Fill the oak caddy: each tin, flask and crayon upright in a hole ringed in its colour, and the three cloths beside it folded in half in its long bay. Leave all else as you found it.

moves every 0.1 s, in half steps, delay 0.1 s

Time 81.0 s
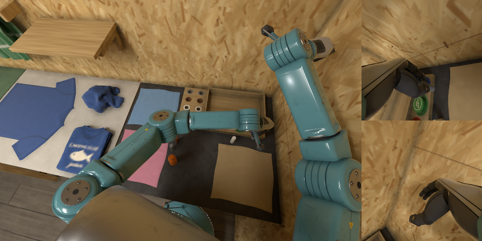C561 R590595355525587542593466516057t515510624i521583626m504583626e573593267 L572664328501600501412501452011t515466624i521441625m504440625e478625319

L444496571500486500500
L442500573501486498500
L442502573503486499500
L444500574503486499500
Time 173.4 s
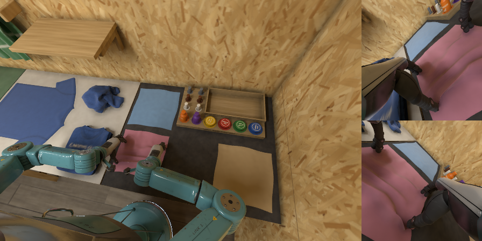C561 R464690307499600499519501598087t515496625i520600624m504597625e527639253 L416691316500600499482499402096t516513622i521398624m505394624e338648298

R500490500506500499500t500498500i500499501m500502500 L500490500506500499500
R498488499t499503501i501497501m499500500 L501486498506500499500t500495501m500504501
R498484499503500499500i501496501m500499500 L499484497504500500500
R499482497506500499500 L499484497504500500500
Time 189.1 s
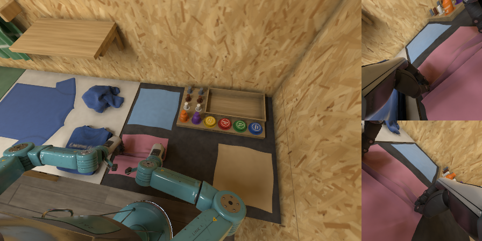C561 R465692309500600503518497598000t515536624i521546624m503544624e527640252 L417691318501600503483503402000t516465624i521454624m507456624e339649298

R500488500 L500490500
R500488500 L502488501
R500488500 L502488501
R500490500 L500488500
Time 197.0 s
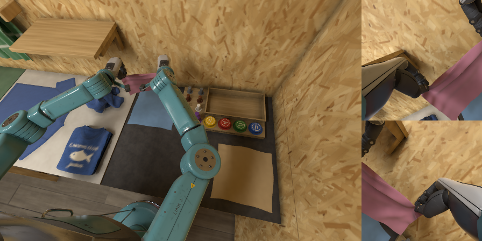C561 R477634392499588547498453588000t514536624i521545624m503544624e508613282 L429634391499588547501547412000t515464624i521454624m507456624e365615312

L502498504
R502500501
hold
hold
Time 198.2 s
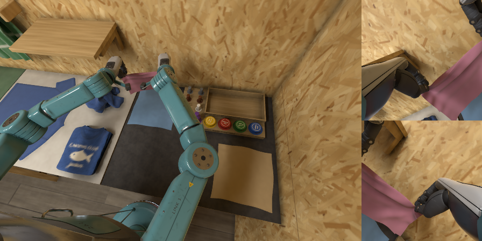C561 R477634392499588547498453588000t514536624i521545624m503544624e507613282 L429634391499588547502547412000t515464624i521454624m507456624e365615312

hold
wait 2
Re497510501
Re490528501
R497500501e482538503
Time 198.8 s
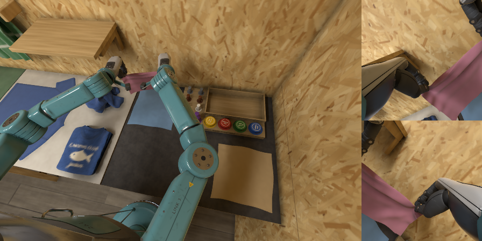C561 R477634392499588547498453588000t514536624i521545624m503544624e506616282 L429634391499588547502547412000t515464624i521454624m507456624e365615312

Re479540503
Re477540502
Re473540502
Re468536501
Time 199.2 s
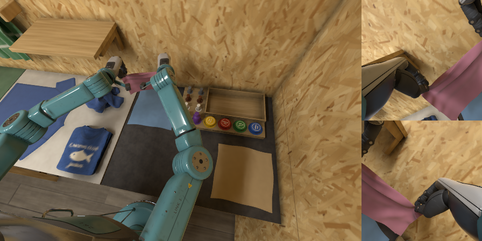C561 R477634392499588547498453588000t514536624i521545624m503544624e503622283 L429634391499588547502547412000t515464624i521454624m507456624e365615313

Re466534502
Re463532503
Re460530503
Re460524503
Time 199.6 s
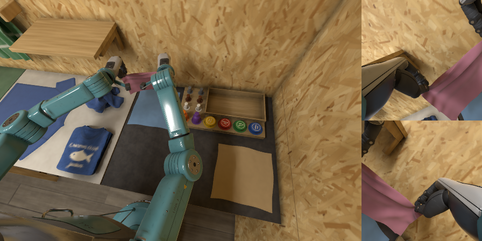C561 R477634392499588547498453588000t514536624i521545624m503544624e493631283 L429634391499588547502547412000t515464624i521454624m507456624e365615312

hold
R500500500500500500500
hold
hold
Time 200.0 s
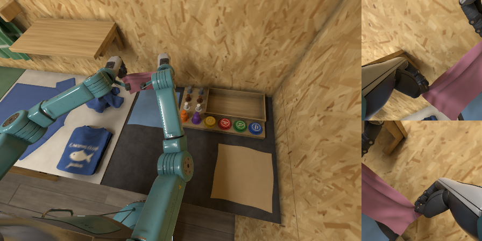C561 R477634392499588547498453588000t514536624i521545624m503544624e490632283 L429634391499588547502547412000t515464624i521454624m507456624e365615312

R500500500
hold
B502496498
B505487493
B510476487
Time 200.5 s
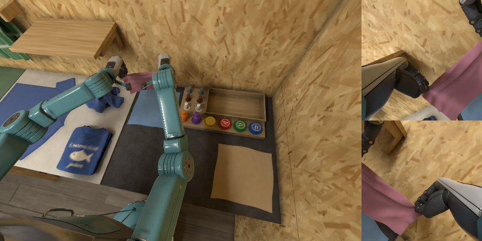C561 R479634392499588547498453588000t514536624i521545624m503544624e491632283 L430634391500588547501547412000t515464624i521454624m507456624e366615313

B514465481
B517456476
B520449472
B522445470
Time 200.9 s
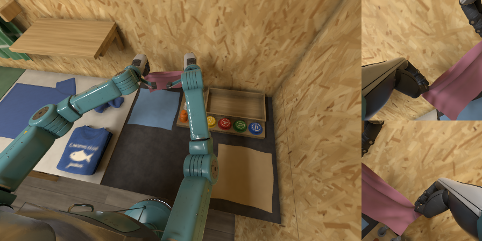C561 R508634391502588547504453588000t514536624i521545624m503544624e511632281 L460634393503588547496547412000t515464624i521454624m507456624e387615318

B522443469
B522443469
B521445470
B519450473
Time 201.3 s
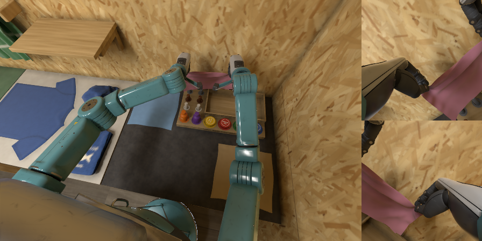C561 R553634385507588546513453587000t514536624i521545624m503544624e544632276 L506634391507588546487547413000t515464624i521454624m507456624e425615324

B517458477
B514466481
B510476486
B505487493
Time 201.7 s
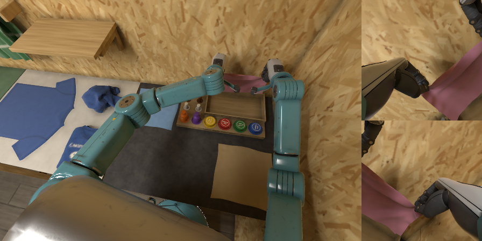C561 R584634378510588546519453586000t514536624i521546624m503544624e570632269 L537634388510588546481547414000t515464624i521454624m507456624e455615326

hold
hold
hold
hold
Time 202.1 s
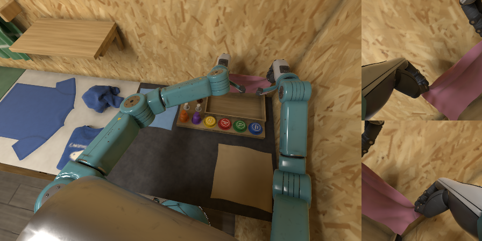C561 R587634377510588546519453586000t514536624i521546624m503544624e574632268 L540634387510588546481547414000t515464624i521454624m507456624e460615326

hold
hold
hold
hold
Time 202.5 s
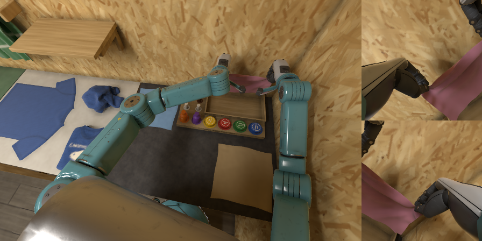C561 R587634377510588546519453586000t514536624i521546624m503544624e574632268 L540634387510588546480547414000t515464624i521454624m507456624e459615326

hold
hold
hold
hold
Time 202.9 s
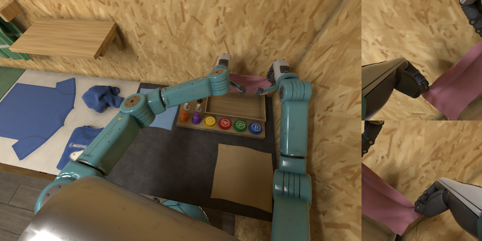C561 R587634377510588546519453586000t514536624i521546624m503544624e574632268 L540634387510588546480547414000t515464624i521454624m507456624e460615326

hold
hold
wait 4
Re488506504
Re479510508
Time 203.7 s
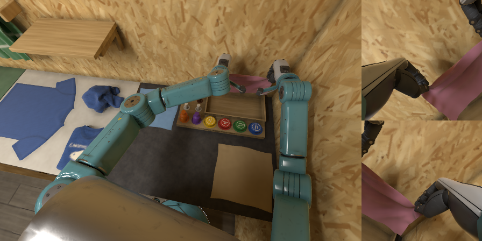C561 R587634377510588546519453586000t514536624i521546624m503544624e573632268 L540634387510588546480547414000t515464624i521454624m507456624e460615326

Re479510508
hold
hold
hold
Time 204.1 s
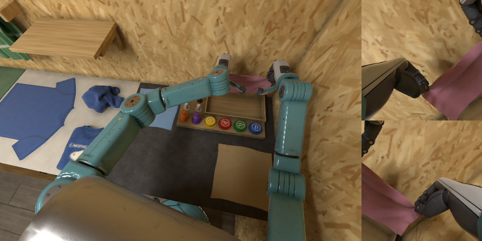C561 R587634377510588546519453586000t514536624i521546624m503544624e571634269 L540634387510588546480547414000t515464624i521454624m507456624e460615326

hold
Re488502504
Re476506508
Re469508511
Re470506510
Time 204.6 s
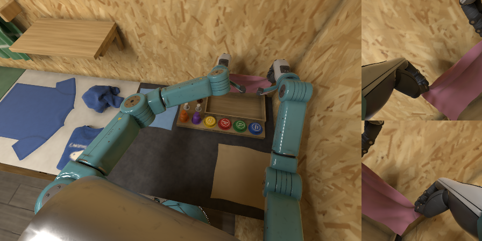C561 R587634377510588546519453586000t514536624i521546624m503544624e566635270 L540634387510588546480547414000t515464624i521454624m507456624e460615326

hold
hold
hold
hold
R499498494 L499500494
